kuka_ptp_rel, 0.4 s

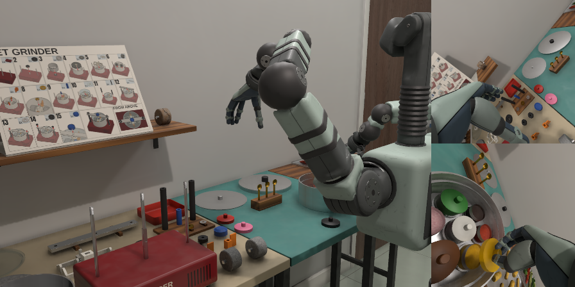R joints 156 68 32 131 57 18 -55, 456 -321 111, 13 -23 -97, 97 25 7, 7, tips 12 30 104, 19 49 105, 5 50 105, -8 36 47. L joints 170 40 64 107 84 -31 -28, 401 210 370, 0 0 -100, -100 0 0, 81, tips 13 10 103, 18 -89 104, 3 -89 105, -11 -90 102. Torso joints 628. Base. Camera -404 984 573, 75 -62 -23, -64 -77 -2

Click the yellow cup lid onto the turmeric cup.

R: PTP_REL {A1 -5.93, A2 1.43, A3 -2.72, A4 0.03, A5 -5.97, A6 6.50, A7 -3.57}
R: GRIP(0.0)
L: PTP_REL {A1 0.03, A2 0.06, A3 0.01, A4 0.07, A5 0.01, A6 0.01, A7 0.02}
